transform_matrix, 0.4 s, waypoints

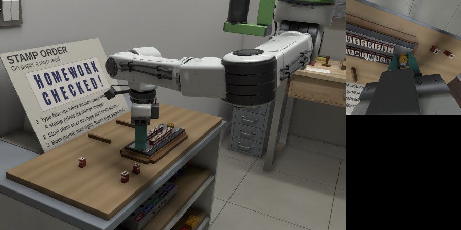R 654 247 61, 0 0 -100, -47 88 0, 27. Base. Camera 184 1010 487, 42 -84 -35, -88 -47 7
matrix: -0.881 -0.473 -0.002 0.654 -0.473 0.881 -0.001 0.247 0.002 0.000 -1.000 0.061; gripper: 0.027
base: 0.000 0.000 0.000

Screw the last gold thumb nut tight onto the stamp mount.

matrix: -0.690 -0.724 -0.002 0.654 -0.724 0.690 -0.001 0.247 0.002 0.000 -1.000 0.061; gripper: 0.038
